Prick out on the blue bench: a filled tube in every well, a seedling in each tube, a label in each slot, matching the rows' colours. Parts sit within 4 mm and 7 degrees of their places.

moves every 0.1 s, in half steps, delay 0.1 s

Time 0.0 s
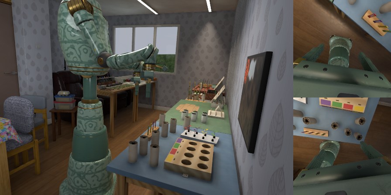C511 R505540488501600499498499400110e442498522 L487559595500600501499501400110e428504635

hold
R503492497500502497500
R515468484499506489500e502498486
R533426465500510476500e505494467
R548378449499514462500e508490448
R553334446500514449500e510484434
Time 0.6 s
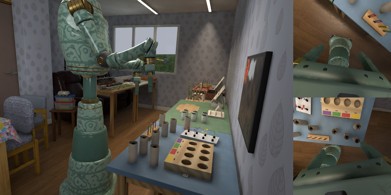C511 R510529483513599499493500400110e442497518 L487560595499600501499501400110e428504635

R545302455501508442500e511478424
R528284474499502441500e508472419
R507292498497494444500e505468422
R488320519494488452500e501470432
R479360530495486463500e501472448
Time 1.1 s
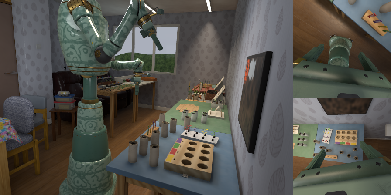C511 R518476476560580496491502400110e444491498 L487560594499600501499501400110e428504635

R480406528497488476500e501478463
R487454518498492487500
R496484507
hold
hold
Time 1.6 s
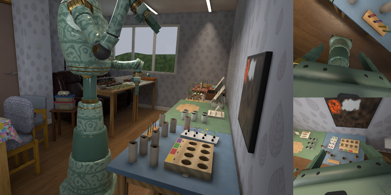C511 R514459481572570499498500400110e444487490 L487559595500600501499501400110e428504635

hold
L500498500
L507492498499500499500
L521480494497502495500e519496509
L539464489495502490500e536492516
L556448488494504489500e552484519
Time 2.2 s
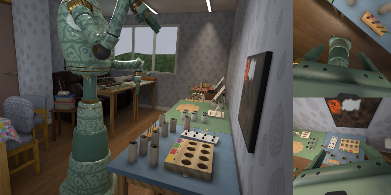C511 R514459481572570499498500400110e444487490 L490556593502600499498499400110e432503636

L567432485492506488500e565476523
L573418484491506486500e577468531
L574406486489508485500e584456537
L572394489492508485500e590444543
L566388495493508486500e593430545
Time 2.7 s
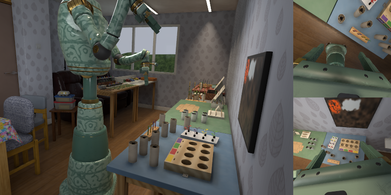C511 R514459481572570499498500400110e444487490 L509535589515598491492492401110e453492645

L557384502496508489500e591418548
L546382511499508492500e585406549
L537382522502506494500e577396549
L527388529503502497500e565390550
L518392537504498498500e553388549
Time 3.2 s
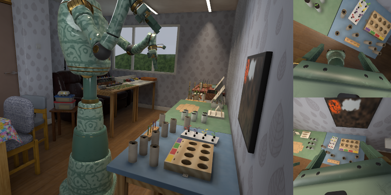C511 R514460481572570499498500400110e444487490 L522507591523597489485492401110e471473655

L510400543506496502500e538388547
L503406548507492504500e525392544
L497414548507490504500e515400540
R497500500 L493426544504490504500e508412534
L491438540504490504500e500426530
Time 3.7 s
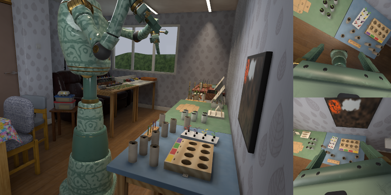C511 R514460481572570499498500400110e444487490 L524481603523597495490497401110e480444668

L491450535504490504500e496440526
L492462527502492504500e496452520
L494474516
L496486507501498501500
hold
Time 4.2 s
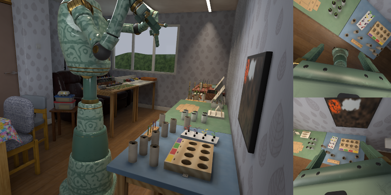C511 R514460481572570499498500400110e444487489 L522468611520598499498499400110e480429674

hold
hold
R499502501 L500502500
R499508501e505508515 L500508500
R500514500e510516519 L500516500e499500501
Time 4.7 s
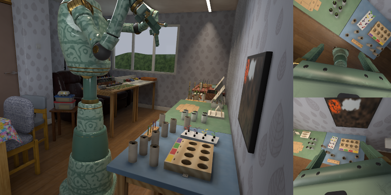C511 R514460481572570499498500400110e445488490 L522469611520598500498500400110e480429674

R500520500e511524518 L499522501e499500504
R500528500e511530512 L499526501e499512504
R499534501e509536511 L497532500e499522501
R499538501e509540511 L499540499e499528501
R500544500e507544514 L500544500e499532501
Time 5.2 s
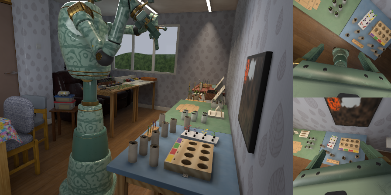C511 R514469481572570499498500400110e447497495 L522477611520598500498500400110e480433675

R500550500e506548521 L501550501e500536503
R500550500e506548521 L499550501e500538503
R499542501e506542511 L499542501e501536501
R499540499e505542507 L500540500e501534501
R499538499e504538501 L500538500e501532501
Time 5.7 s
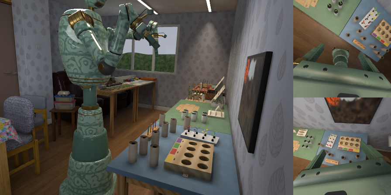C511 R514481481572570499498500400110e449507499 L522489611520598500498500400110e480441675

R500538500e504540501 L499538499e501534501
R500540500e503540500 L497540500e501536501
R499542501e501542501 L499542501e501536501
R499540501e501542499 L500540500e503534500
R500542500e501542496 L500542500e503536500
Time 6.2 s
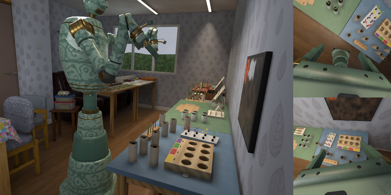C511 R514492481572570499498500400110e449518499 L522500611520598500498500400110e480450676

R499540499e499542492 L500540500e503538500
R499538499e499540489 L500538500e504536501
R500542500e500542494 L499540499e504536501
R499542501e500542494 L499542501e504538501
R499540501e499542492 L499540501e504538501
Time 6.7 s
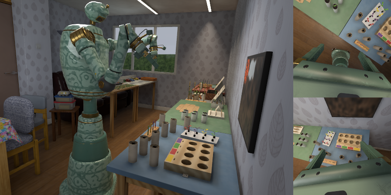C511 R514503481572570499498500400110e449530498 L522511611520598500498500400110e481460676

R500542500e501542493 L500542500e504538501
R500544500e501544493 L500544500e504538501
R500544500e499544492 L500544500e506540502
R500540500e501542490 L497540500e506538502
R499542499e499544492 L499544501e506538502
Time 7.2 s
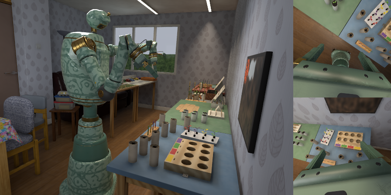C511 R515515481572570499498500400110e449542496 L522523611520598500498500400110e482471677

R497542500e499544489 L499542501e506538502
R499542501501500501500e499544489 L500542500e507538501
R500542500e501542490 L500542500e507538501
R500542500e499542492 L500540500e507538501
R500538500e499542489 L499538501e507536501
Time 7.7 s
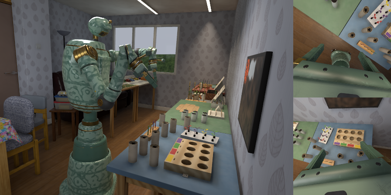C511 R515527481571570499498500400110e449554493 L523535611520598500498500400110e484481677

R499540499e501542490 L497540500e507536501
R499540499e501544490 L499542499e509536502
R500540500e499542489 L500540500e509536502
R500538500e499542489 L499538501500500503500e509536502
R499542501e499542492 L499540501e509536502
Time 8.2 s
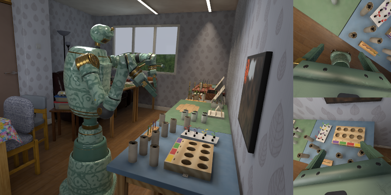C511 R515538481571570499498500400110e449565490 L522546611520598500498500400110e486491678

R499542501e499544492 L500542500500500500500e509534502
R499540499e499542489 L500540500e509534502
R499540499e499542489 L500540500e509536502
R499540499e501542490 L497540500e510534504
R499540501e501542490 L497542500e510534504
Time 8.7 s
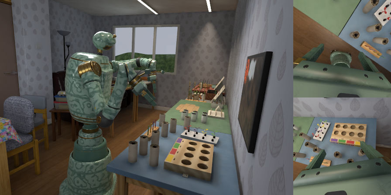C511 R514549481571570499498500400110e449577488 L522557611519598500498500400110e488501679

R499538501e501540487 L500536500e509532502
R499534499e502538483 L500532500e509530502
R499528499e503532476 L499528501e509526502
R499520501e503524481 L497522500e506518502
R499512501e502516491 L497514500e503508500
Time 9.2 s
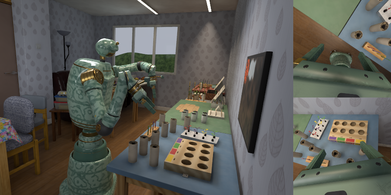C511 R514558481571570499498500400110e449587483 L522567611519598500498500400110e490509680

R497506500499500499500e500510497 L497506500501500499500
R497502500 L497502500
hold
hold
hold
R500502500 L500502500e499492499
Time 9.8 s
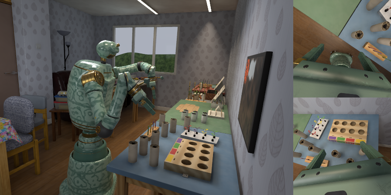C511 R514559481572570499498500400110e450589482 L522568611520598500498500400110e491510680

R500508500 L500508500e496476499
R500512500e500514500 L500512500e491468495
R499508499e499510499 L499508501e491470495
Le494480495
hold
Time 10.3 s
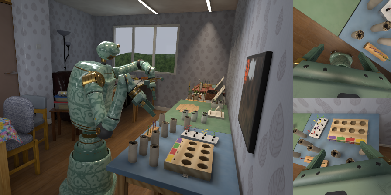C511 R514561481572570499498500400110e450591482 L522570611520598500498500400110e490504679

R499500501
hold
L500500500
B501497498
B502489494
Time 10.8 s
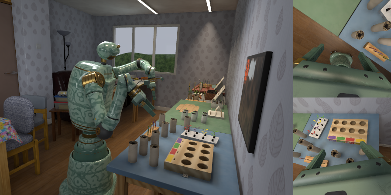C511 R514561481572570499498500400110e450591481 L522570611520598500498500400110e489503678

B504480488
L500498494500500500500 B506470483
B508461478
L500500497 B509454474
B509447469
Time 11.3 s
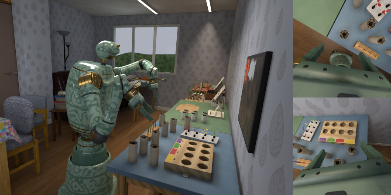C511 R510561459571570494492499400110e446591466 L526569589520598498492500400110e496503661

B510441466
B511437464
B512435463
B512435462
B512435462
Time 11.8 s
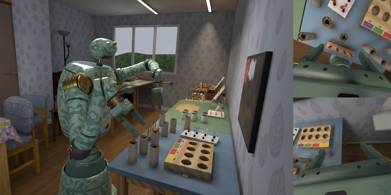C511 R497561412570570485479500402110e435591429 L530570539519598496479500402110e509504616

B511437463
B510440466
B510445469
B509453473
B508460477
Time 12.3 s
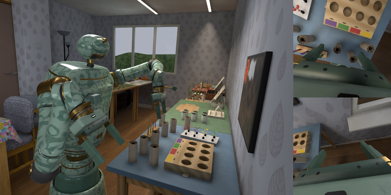C511 R478561369568570476467500406110e418591393 L526569489519598494467500406110e516503568

B506468481
B504477486
B503487492
hold
hold
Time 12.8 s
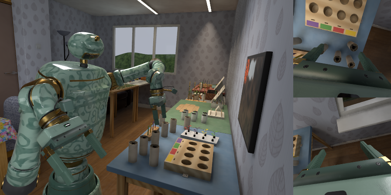C511 R468561352566570473462500408110e408591376 L523569470518598493462500408110e517503545

hold
hold
hold
hold
hold
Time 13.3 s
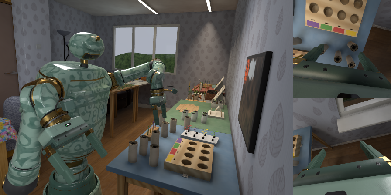C511 R468561352566570473462500408110e409591376 L524570470518598492462500408110e518503545

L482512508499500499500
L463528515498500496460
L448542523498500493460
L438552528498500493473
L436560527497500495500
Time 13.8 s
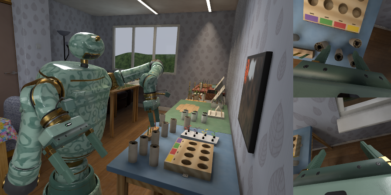C511 R469561352566570473462500408110e409591376 L515577474522597491462500408062e518504547

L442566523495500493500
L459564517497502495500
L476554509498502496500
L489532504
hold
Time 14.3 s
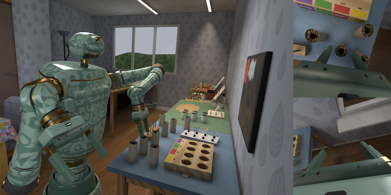C511 R469561352566570473462500408110e409591376 L504593478527596489461500408062e520512543

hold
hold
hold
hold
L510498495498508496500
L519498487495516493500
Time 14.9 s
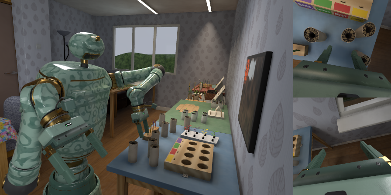C511 R468561352566570473462500408110e409591376 L504593478527596488461500408062e520512543

L526500480494524492500
L531500477494530492500
L532498475494532489500
L531498477494532489500
L527496479492528491500
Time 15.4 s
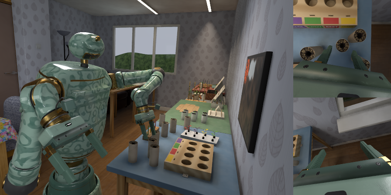C511 R469561352566570473462500408110e409591376 L512593472530592476439500421062e521517548

L522498482494522492500
L511498491497512495500
hold
hold
hold
L501528501
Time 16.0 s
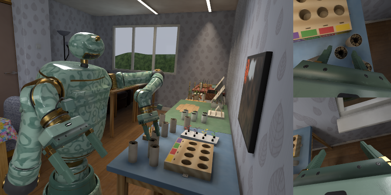C511 R468561352566570473462500408110e409591376 L516592469531590469429500430062e521520551

L501552501
L500554500
L497542500499500501493
L497526500
L499510501500500500500
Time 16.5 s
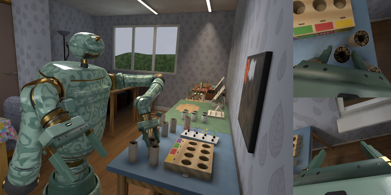C511 R469561352566570473462500408110e409591376 L516603469531590469429500430060e522528550

hold
hold
L500500500500500500487
hold
L499494501
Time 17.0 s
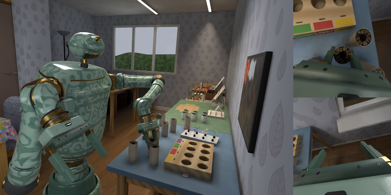C511 R468561352566570472462500408110e409591376 L516605469531590469429500430044e522529550

L500472500500498500500
L503442500500496500497
L508416497500496500500
L515402492500494500500
L529400483500494500500
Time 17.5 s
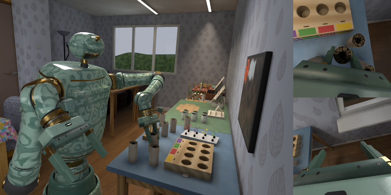C511 R469561352566570472462500408110e409591376 L517594469531590469430500428044e522522551

L544410475501494499500
L564432463501494499500
L579458455500492500500
L588486449500492500500
L589508448499494499500
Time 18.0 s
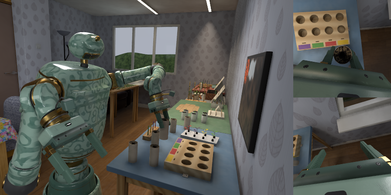C511 R468561352566570472462500408110e409591376 L533573460533590472435500424044e520511544

L592522448499494499500
L590526449499494499500
L589528448500494497500
L589530448500494497500
L586532451500492497500
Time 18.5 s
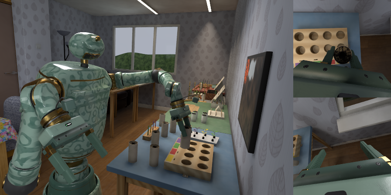C511 R469561352566570472462500408110e408591376 L558579445534590474440500420044e522521527

L579536455
L555548468500494497500
L527554484
L510536495
L503514500499498499500
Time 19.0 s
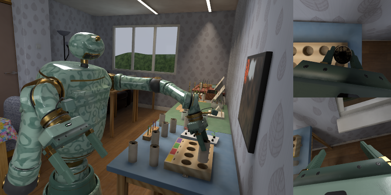C511 R469561352566570472462500408110e409591376 L572589437535590476444500417044e519531513

hold
hold
L500510503
L502522504e500504500
L500530503
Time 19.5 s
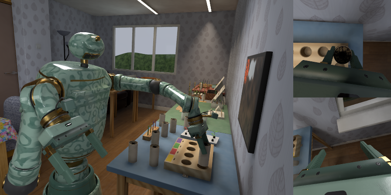C511 R468561352566570473462500408110e409591376 L573592437536590476444500417044e519532513

L499532501
L497534500
L499534501
L500520500
hold
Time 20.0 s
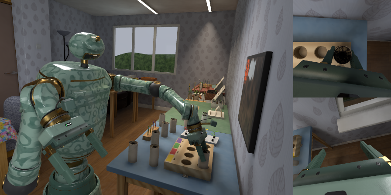C511 R469561352566570473462500408110e409591376 L573602437536590476444500417044e518537512

hold
L497502500500500500518
hold
L500500500
hold
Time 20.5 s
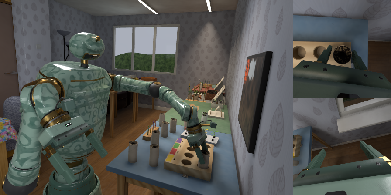C511 R469561352566570473462500408110e409591376 L573602437536590476444500417062e518537512

L499484501
L499460501
L486440507500498500500
L462434512502494504500
L437446519503492505500
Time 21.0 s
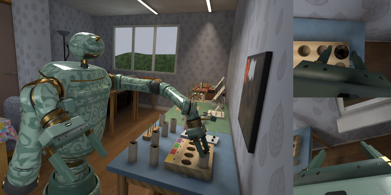C511 R469561352566570473462500408110e409591376 L571593438536590476445500416062e519533514

L417470525505492507500e507450538
L405494528505490507500e504458535
L401508530505490507500e502468528
L398514530503490508500e500472521
L398518530503490508500
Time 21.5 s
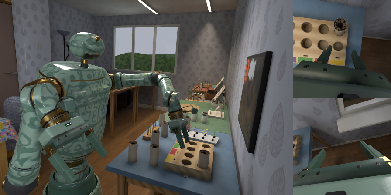C511 R469561352566570473462500408110e409591376 L548589445533593482453500412062e521521523

L400516529503492508500
L401516530506492508500
L407516530505492507500
L421514523503492505500
L446510516503494505500
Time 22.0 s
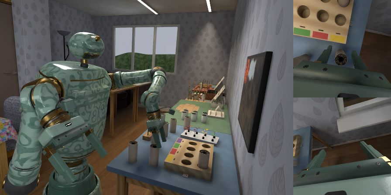C511 R468561352566570473462500408110e409591377 L522593452530595487459500409062e520515525

L474504509
hold
hold
hold
L499526499
L500548497
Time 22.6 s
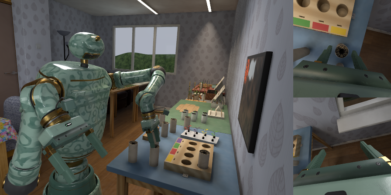C511 R469561352566570473462500408110e409591377 L517594454528595489461501408062e520514524

L501550499
L500538500500500500493
L497524500
L497510500
L499502501
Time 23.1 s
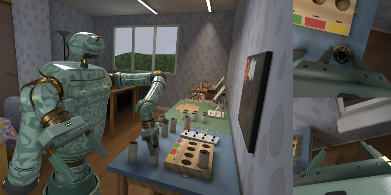C511 R469561352566570473462500408110e409591376 L517604453528595489461501408055e521521522

hold
hold
L500498500500500500487
hold
hold
